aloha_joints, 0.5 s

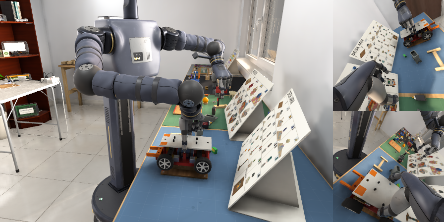R joints 69 31 -73 67 108 -90 -93, 539 -148 863, -1 0 -100, -58 81 0, 86, tips 15 -2 125, 24 99 125, 6 99 125, -10 42 56, -22 42 51. L joints 63 71 -69 135 58 -62 38, 430 200 942, 1 0 -100, -87 50 0, 46, tips 15 -5 124, 15 -88 125, 6 -44 74, -10 -40 66, -22 -39 60. Torso joints 679. Base. Camera 996 -687 1216, -68 66 -33, 70 72 0
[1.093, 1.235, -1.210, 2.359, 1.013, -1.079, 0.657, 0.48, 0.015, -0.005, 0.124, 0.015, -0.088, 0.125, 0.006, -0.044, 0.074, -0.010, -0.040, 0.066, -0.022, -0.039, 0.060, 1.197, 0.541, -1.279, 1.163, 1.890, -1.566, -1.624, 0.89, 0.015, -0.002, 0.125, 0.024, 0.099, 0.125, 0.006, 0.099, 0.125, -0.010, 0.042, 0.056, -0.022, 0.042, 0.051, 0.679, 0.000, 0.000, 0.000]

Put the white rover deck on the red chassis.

[1.093, 1.236, -1.210, 2.359, 1.013, -1.078, 0.657, 0.48, 0.015, -0.004, 0.124, 0.015, -0.088, 0.125, 0.006, -0.044, 0.073, -0.010, -0.040, 0.066, -0.022, -0.039, 0.060, 1.174, 0.535, -1.281, 1.149, 1.877, -1.550, -1.644, 0.74, 0.017, 0.035, 0.123, 0.022, 0.078, 0.127, 0.006, 0.079, 0.124, -0.010, 0.042, 0.056, -0.022, 0.042, 0.051, 0.679, 0.000, 0.000, 0.000]
